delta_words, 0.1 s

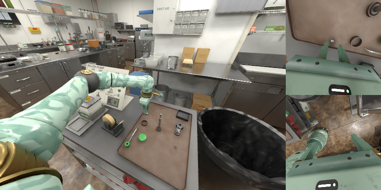R 521 200 -91, 0 100 0, 85 0 -52, 110. L 22 449 481, 0 100 0, -41 0 -91, 31. Base. Head 31 34. Camera 497, 0 56 83, 100 0 0

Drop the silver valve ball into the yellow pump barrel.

R left 1 L right 9 down 3 away 1 tipaway 0 B500500500 E499500
